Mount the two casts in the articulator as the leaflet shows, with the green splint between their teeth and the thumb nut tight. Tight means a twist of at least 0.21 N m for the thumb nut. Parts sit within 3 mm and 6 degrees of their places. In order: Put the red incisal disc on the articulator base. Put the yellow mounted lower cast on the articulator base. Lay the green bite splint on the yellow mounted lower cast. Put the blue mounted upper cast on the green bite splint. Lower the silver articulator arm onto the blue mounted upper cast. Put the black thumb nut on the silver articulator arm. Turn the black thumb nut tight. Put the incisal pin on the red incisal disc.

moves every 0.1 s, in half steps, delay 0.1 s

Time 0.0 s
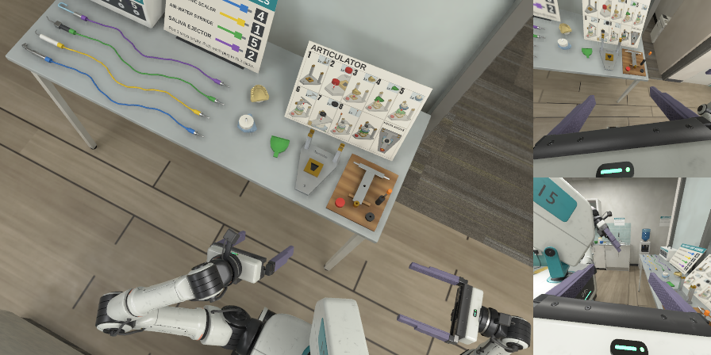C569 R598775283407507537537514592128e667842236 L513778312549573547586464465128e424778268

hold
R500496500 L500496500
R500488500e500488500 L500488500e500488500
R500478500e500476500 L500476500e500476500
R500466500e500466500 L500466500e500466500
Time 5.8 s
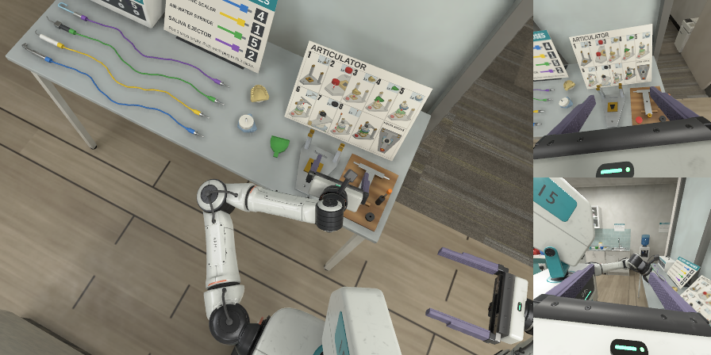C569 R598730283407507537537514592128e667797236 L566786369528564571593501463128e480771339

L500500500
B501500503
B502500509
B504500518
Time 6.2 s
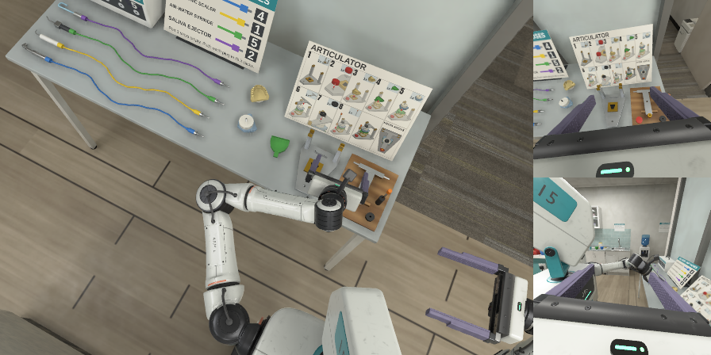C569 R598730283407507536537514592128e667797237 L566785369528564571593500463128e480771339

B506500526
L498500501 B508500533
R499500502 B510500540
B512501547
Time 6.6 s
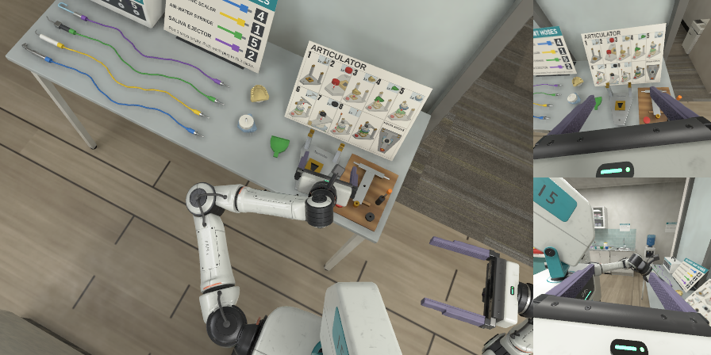C569 R594730289405507529530514594128e667797248 L556785373523564573595500470128e472771337

B513501553
R498500501 B514501559
L498500499 B515501564
B517501568
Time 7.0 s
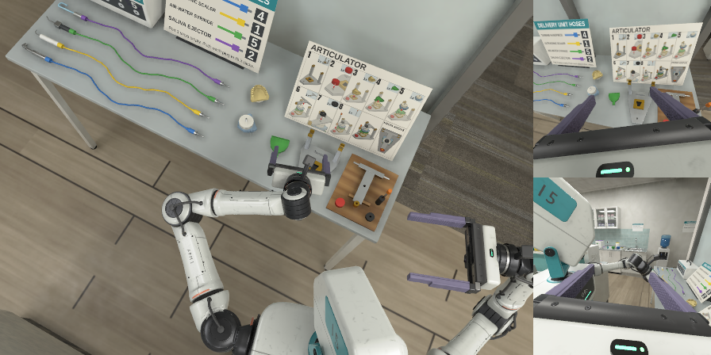C569 R585730303401507513514514598128e663797274 L534785379511564576599500486128e457771330

B518501572
B518501576
L498500499500498500500 B518501579
L498500499 B519502581
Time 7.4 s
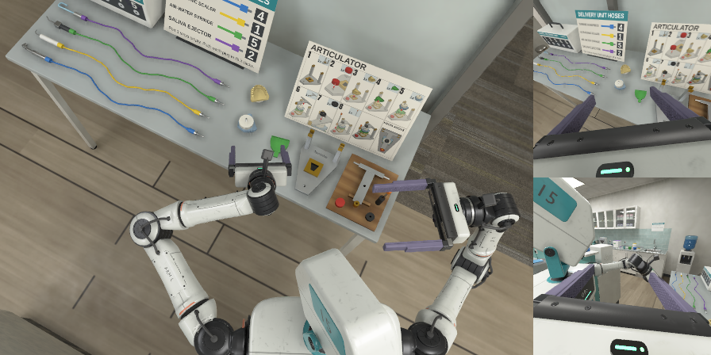C569 R569730318401507491492514599128e652797307 L502785381494564577600500508128e438771316

B520502581
B520501581
B520501581
B519502580
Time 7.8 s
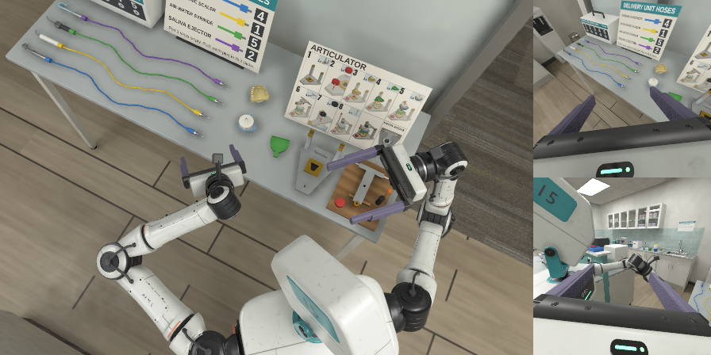C569 R548730331406507467468514594128e630797341 L467786375475564572594500533128e422771296

R498500499500500500500 B518502578
B518501574
B517501571
B516501567
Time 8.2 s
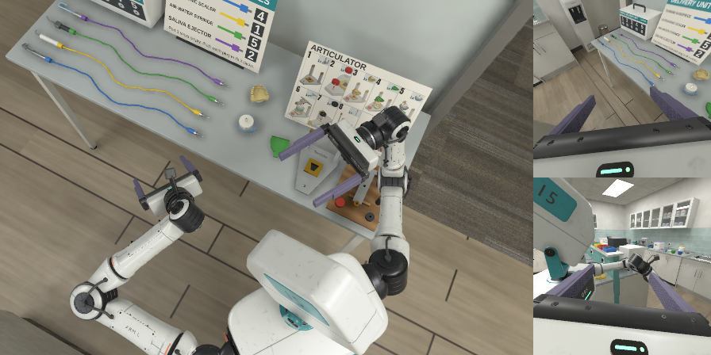C569 R524730337417507445446514583128e602797367 L436786361458564564584500555128e411771274

B515501562
B514500556
R502500501 B512500550
B510500544
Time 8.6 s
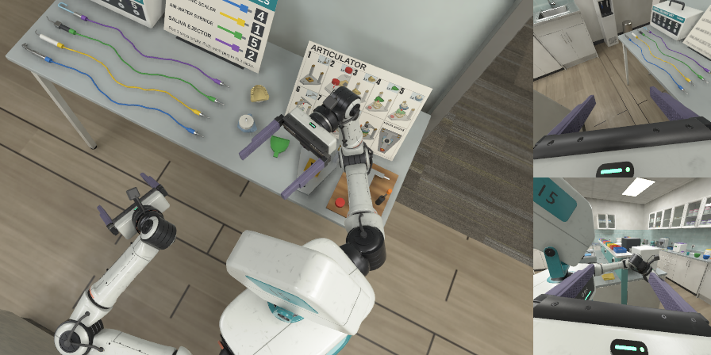C569 R505730339429507430431514571128e576797383 L414786345446564555572500570128e406771254

L502500501 B509501537
B507501530
L501500502 B505500522
R502500501 B503500514
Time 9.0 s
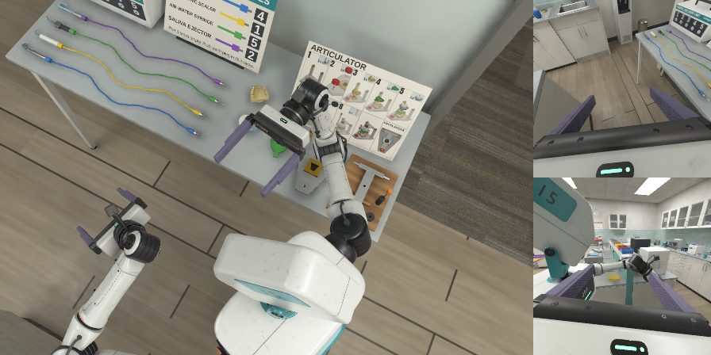C569 R494730338438507422423514563128e559797390 L402786333440564548563500578128e405771242

R504500501 L501498502500502500500 B502500506
B505500502
L500500500 B514500503
B526500507
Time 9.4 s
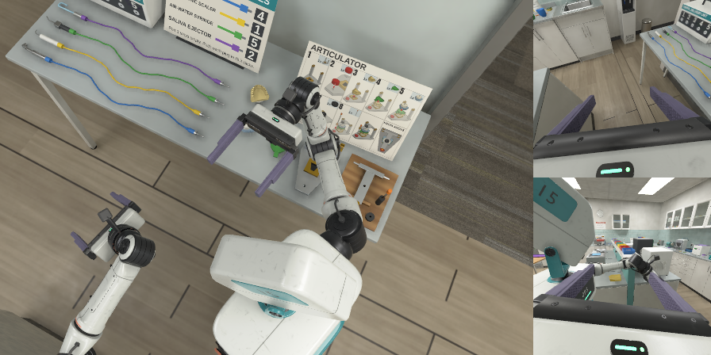C569 R491730338440507421422514561128e555797391 L399785331439564547561500579128e404771240

B538500510
B547500512
B554501514
R499500502 B560501516
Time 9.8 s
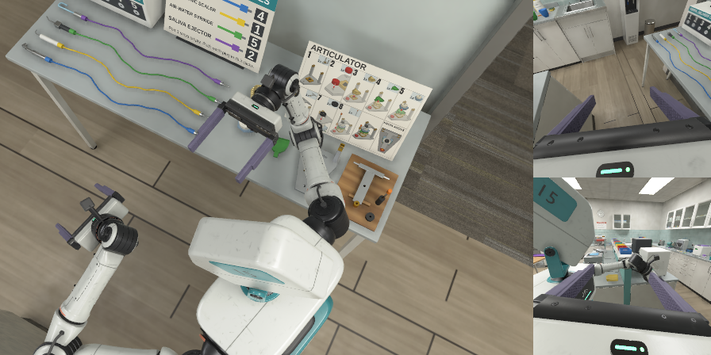C569 R478730347442507419420514559128e540797402 L386785338438564546559500581128e394771247

B563501517
B564501517
B562501517
B559501516
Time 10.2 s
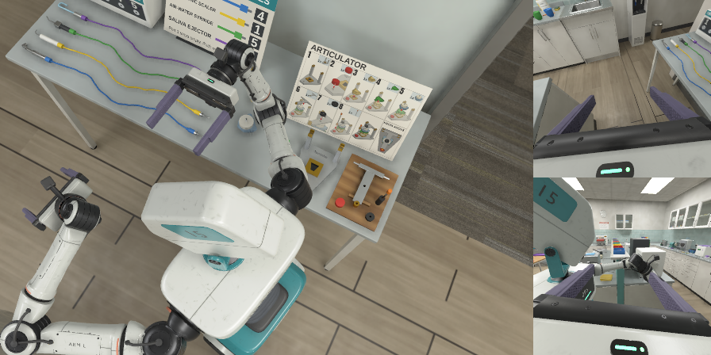C569 R453730362446507416417514554128e512797420 L362786348436564542555500583128e374771258

B554501514
B546501512
B537500510
B526500507
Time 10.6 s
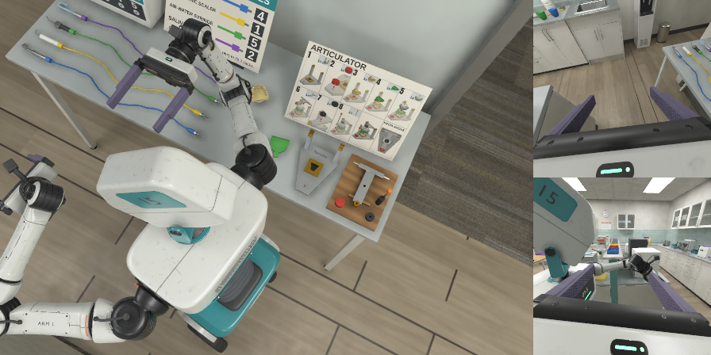C569 R430730375450507414415514551128e487797435 L340786357434564539551500586128e356771266

B515500504
B505500500
B500500495
B499500490
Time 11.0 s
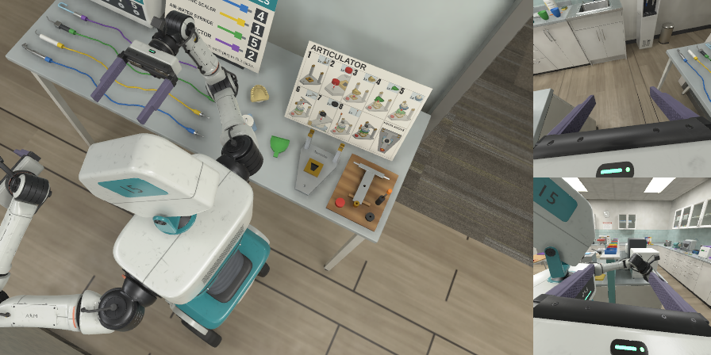C569 R423730378451507413414514549128e479797440 L333786359434564538550500587128e351771269

B500500484
B500500478
B500500472
L502500501 B500500466
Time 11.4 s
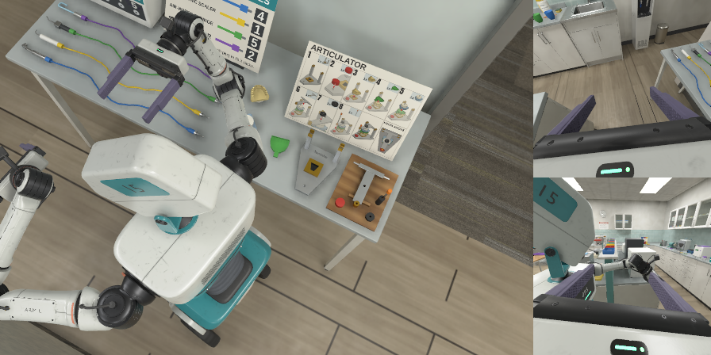C569 R426730380447507416417514553128e485797439 L336786365436564542554500584128e349771275

L501500502 B501500460
B501500455
B500500451
R502500501 B500500446
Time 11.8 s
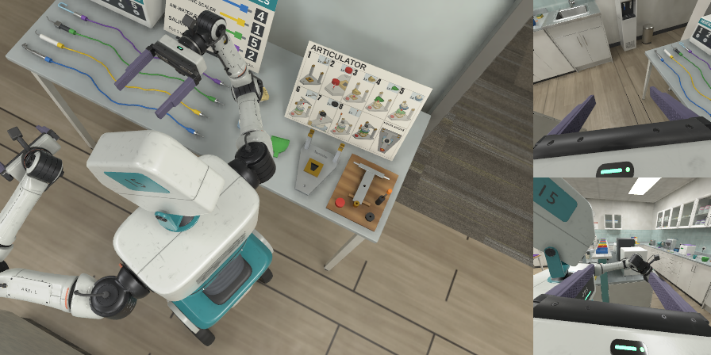C569 R435730386437507423424514563128e500797437 L343786382441564549564500577128e345771290

B500500441
B500500437
B500500433
L502500501 B500500430
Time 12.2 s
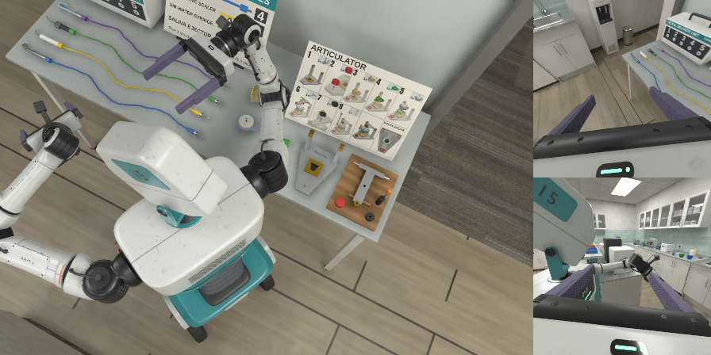C569 R449730391424507435436514576128e522797430 L358786404451564559577500564128e344771314

B500500427
R500500500500502500500 B500500424
B500500421
R502500499500500500500 B500500419
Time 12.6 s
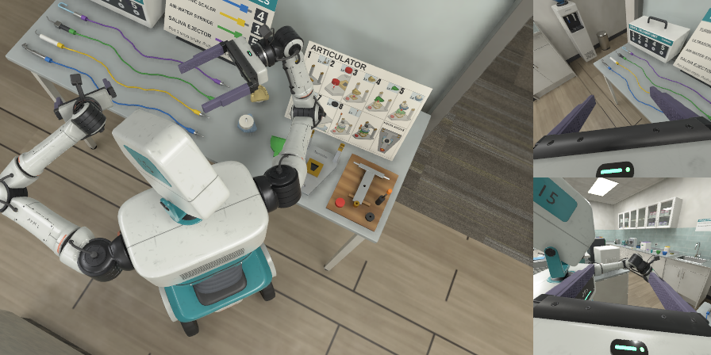C569 R467730395411507454455514588128e548797416 L381786427465564568589500546128e347771343

B500500418
R500500500 B500500417
B500500417
B500500416
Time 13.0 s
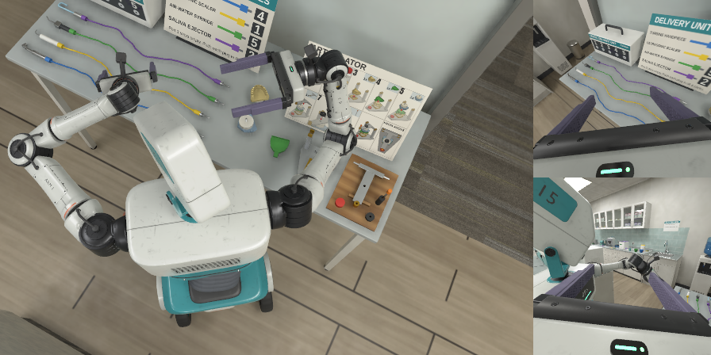C569 R488730393403507478479514597128e572797394 L413786447483564575598500522128e359771373

B500500416
B500500417
B500500419
B500500420
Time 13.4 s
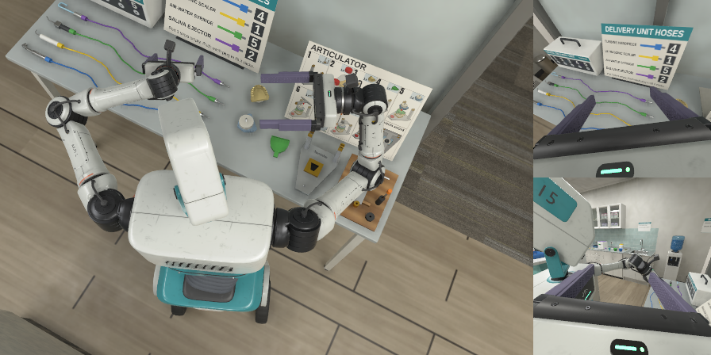C569 R509730387400507504505514599128e589797366 L450786457503564577600500496128e379771400

B500500422
B500500424
B500500427
B500500430
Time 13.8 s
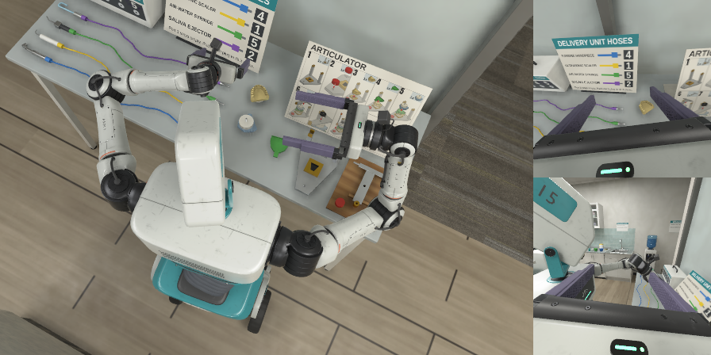C569 R526730376404507528528514595128e599797336 L486786459521564574596500472128e403771420

B500500434
B500500438
B500500442
B500500446
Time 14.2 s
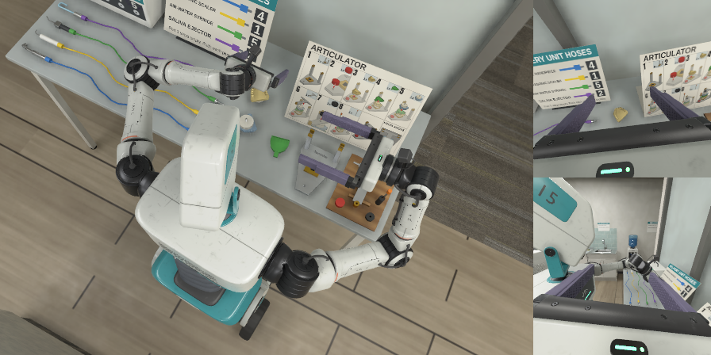C569 R538730364412507547547514587128e601797310 L516786453536564568588500453128e427771433

B500500451
R499500502 B500500456
L498500501 B500500461
B500500467
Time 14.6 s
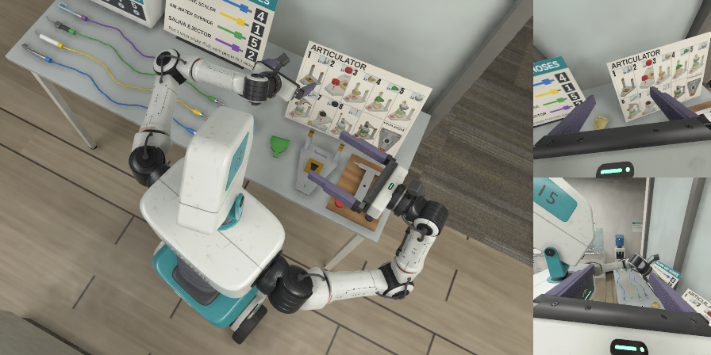C569 R545730353420507560560514579128e599797290 L537786445546564561580500440128e446771438

B500500473
B500500479
B500500484
R498500501 L498500501 B500500490
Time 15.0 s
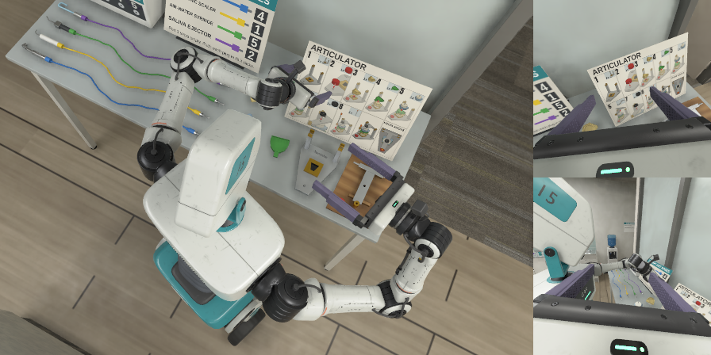C569 R548730347426507566567514573128e597797279 L548786439551564557574500433128e457771440

hold
hold
hold
hold
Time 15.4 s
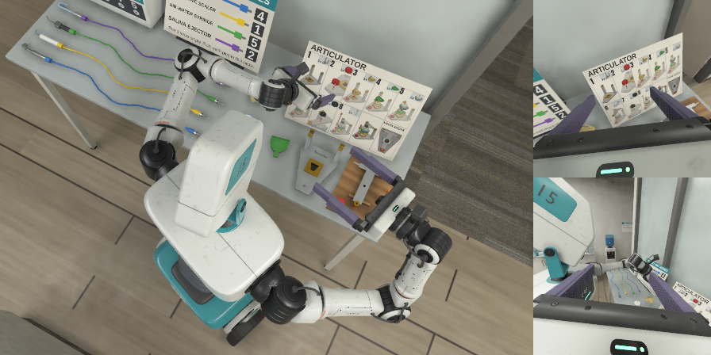C569 R548730346427507568568514572128e596797277 L550786438552564556573500432128e458771441

hold
R503512503498506499460
R506528508494512500460
R513552514487524501460
R519576520482534499500
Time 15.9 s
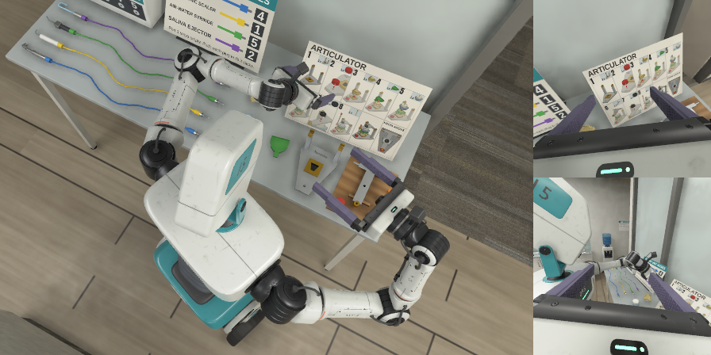C569 R549733346430509571571515569128e595798274 L550786438552564556573500432128e458771441

R525592523478540498500
R528600526475544499460e474520420
R529604524475546499462e472514422
R533602524476546497500e475502431
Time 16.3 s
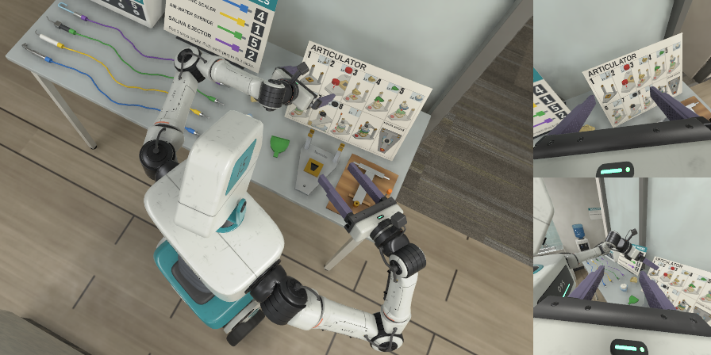C569 R554752352454521586588524541072e591804258 L550785438552564556573500432128e458771441

R550590528476544497500e489486451
R567578537475542499500e503474474
R571574542477540500500e511474497
R569574544480540499500e516484519
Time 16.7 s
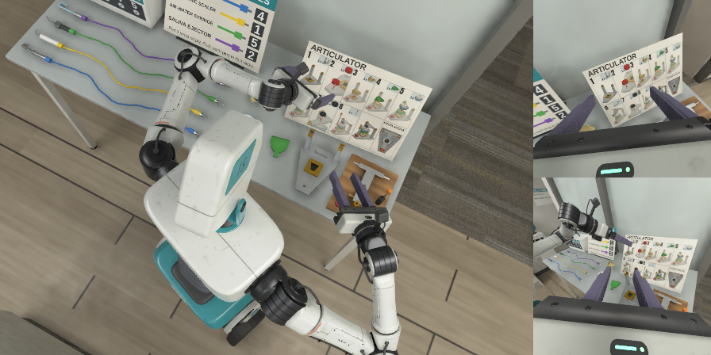C569 R565772358484538591596528505052e588802247 L550785438552564556573500432128e458771441

R558580547480540499500e520498549
R545584548480540499500e518514571
R530590543480538499500
R515594537480538499500
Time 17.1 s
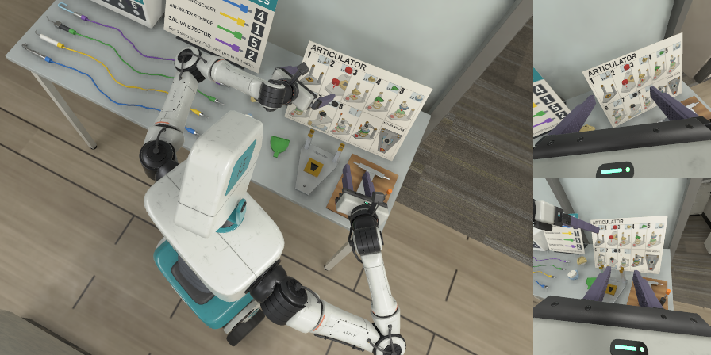C569 R578790368511552585593526472052e591802256 L550786438552564556573500432128e458771441

R501600525480538499500
R491602510480538499500
R484600489477538500500e487528569
R481596470477540500500e497504557
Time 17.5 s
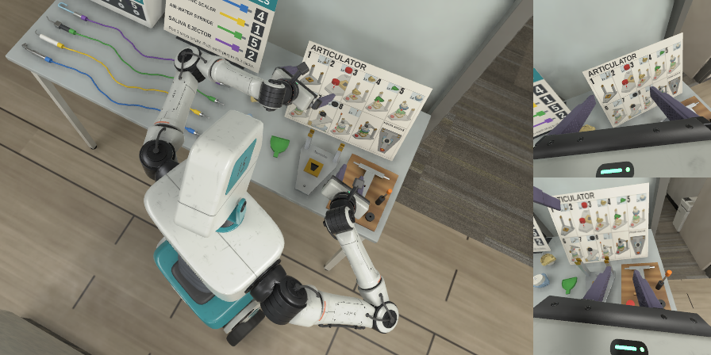C569 R579812374534563570581519444052e590810273 L550786438552564556573500432128e458771441

R487592455478542498500e505488549
R493588448478542498500e506484547
R505584468479538500500e501486548
R512578493481530501500e500488546
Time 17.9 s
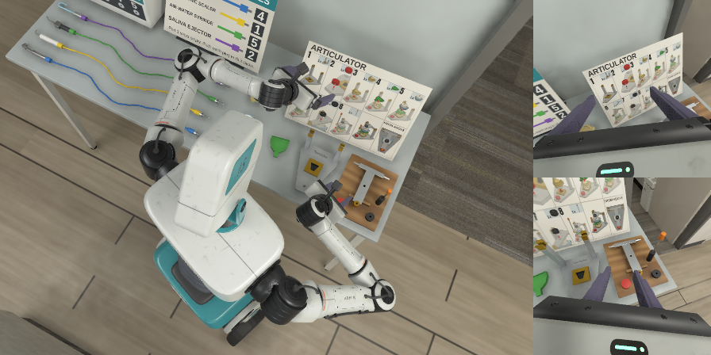C569 R576832365553572545559507420052e590809284 L550786438552564556573500432128e458771441

R512558503489516501500e499490527
R507534504496506501500e505492505
R504516501e506490500
Re506488500
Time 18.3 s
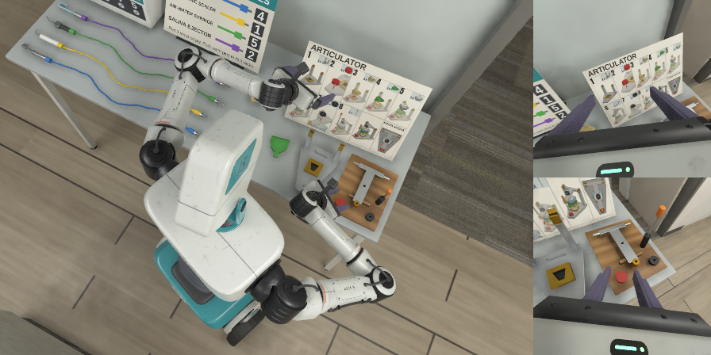C569 R579845365558575531547500411052e590807290 L550786438552564556573500432128e458771441

hold
hold
hold
R504508501e503496497
